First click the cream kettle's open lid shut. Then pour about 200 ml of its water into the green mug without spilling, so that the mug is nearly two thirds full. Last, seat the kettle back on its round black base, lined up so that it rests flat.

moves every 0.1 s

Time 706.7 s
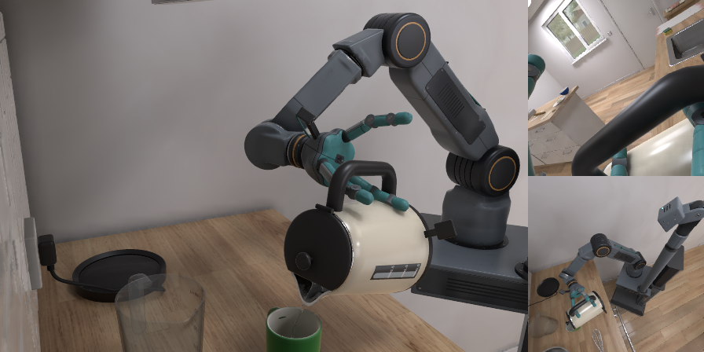C518 R544554419566496425471591470126t500421647i538550650m440540649e562510490

R498493499
R499493500502500499500m451498472
R499494500502500499500
R499494499502500499500
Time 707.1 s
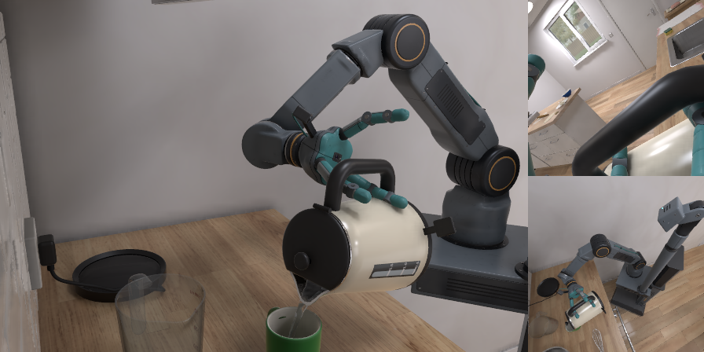C518 R544553418566495425473592471126t500421647i538550650m441540649e562511490

R499494499502500498500
R499494499
R499494499502500499500
R499494499502500499500
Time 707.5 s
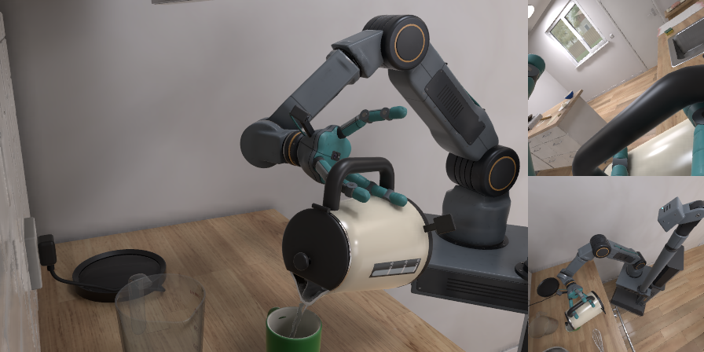C518 R543552417566495425475593472126t500421647i538550650m441541649e562511490

R499494499502500499500
R499495500502500499500m450498472
hold
hold
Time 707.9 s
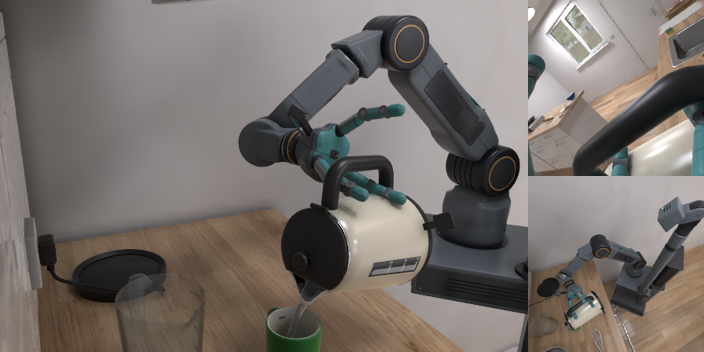C518 R542551417566494425477593473127t500421647i538550650m440541649e562511490

hold
hold
Rm452497473
hold
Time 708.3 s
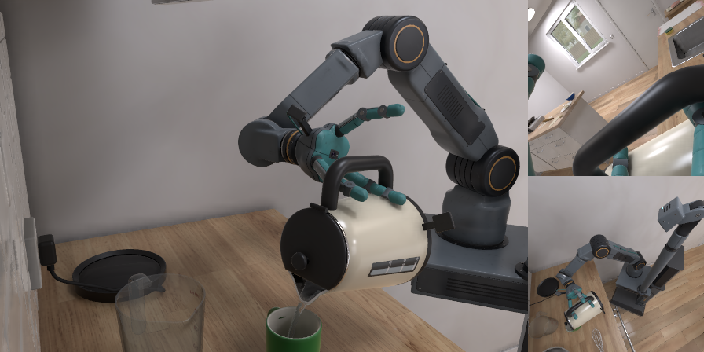C518 R542551417566494425477593473127t500421647i538550650m440542649e562511490

hold
Rm452496473
hold
hold
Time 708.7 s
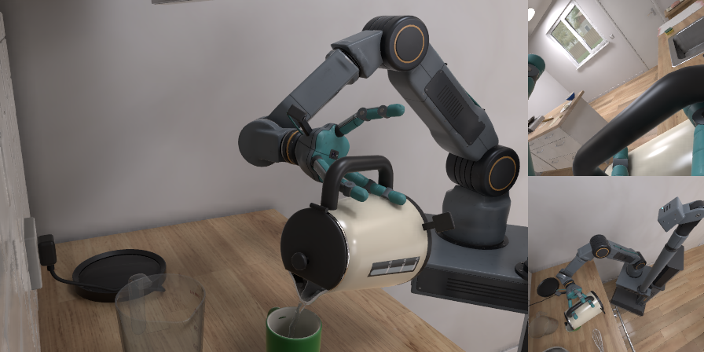C518 R542551417566494425477593473127t500421647i538550650m440542649e562511490

hold
hold
Rm453496474
hold
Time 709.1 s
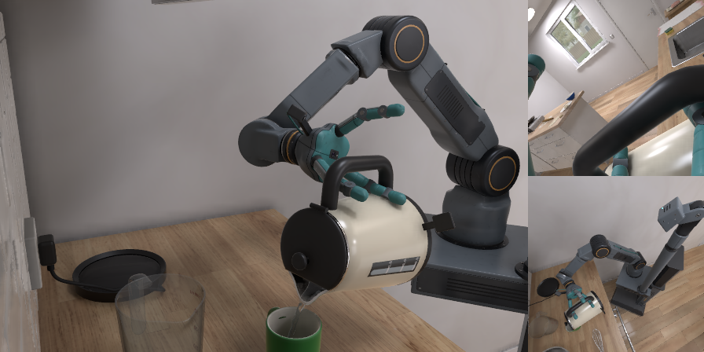C518 R542551417566494425477593473127t500421647i538550650m440542649e562511490

hold
Rm452496474
hold
hold
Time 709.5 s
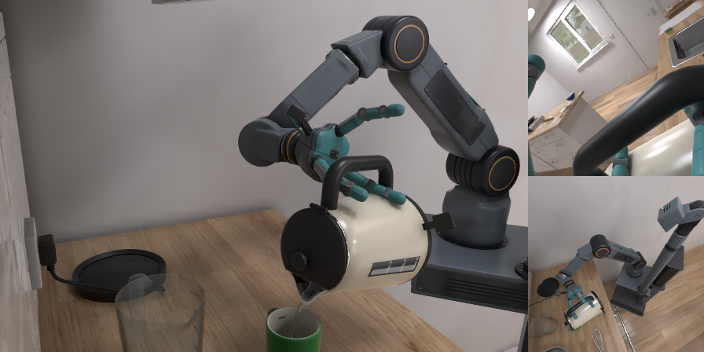C518 R542551417566494425477593473127t500421647i539550650m441541649e562511490

hold
hold
hold
hold
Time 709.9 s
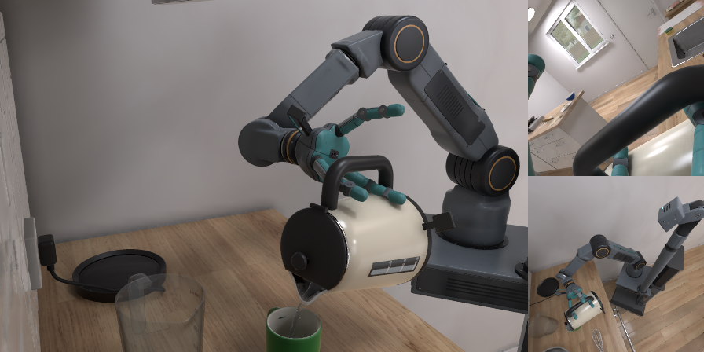C518 R542551417566494425477593473127t500421647i539550650m441541649e562511490

hold
R501497501502500500500
R500497500
R500496500503500499500
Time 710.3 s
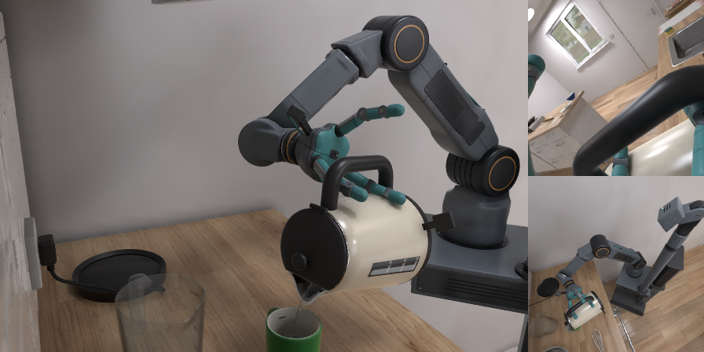C518 R542551417566495425477594473127t500421647i539550650m441541649e562511490

R500496499
R500496500503499499500
R500497500
R500497500m452496474
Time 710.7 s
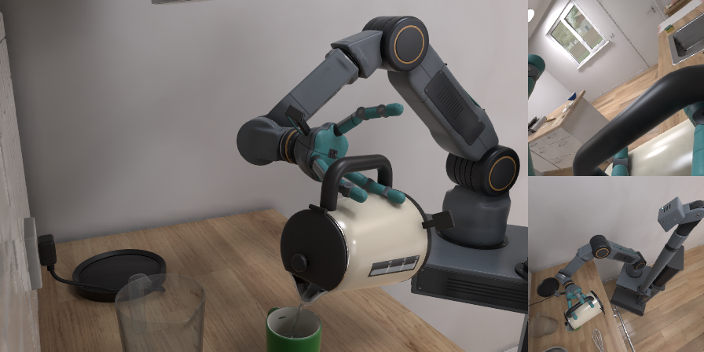C518 R541551416566495425478594475127t500421647i539550650m441541649e561512489

hold
hold
hold
hold
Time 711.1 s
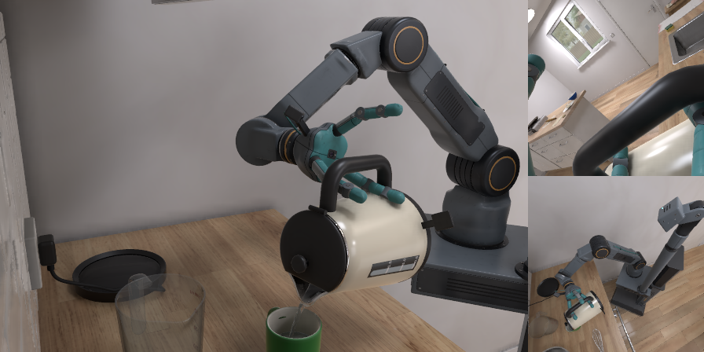C518 R541551416567495426478594475127t500421647i539550650m441541649e561512489

hold
hold
hold
hold
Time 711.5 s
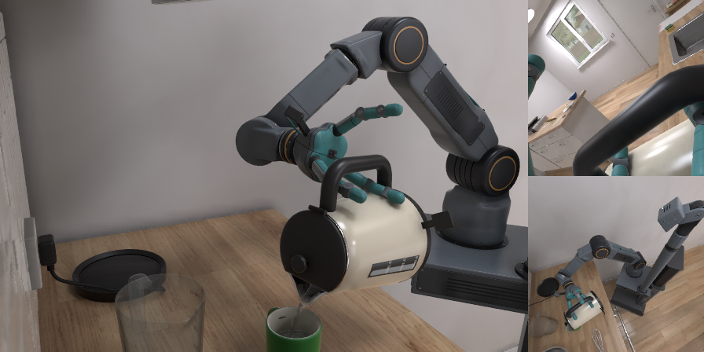C518 R541551416567495426478594475127t500421647i539550650m441541649e561512489

R501496501502500500500m453496474
hold
R502498503501500501500
R506501505499500503500i570489471
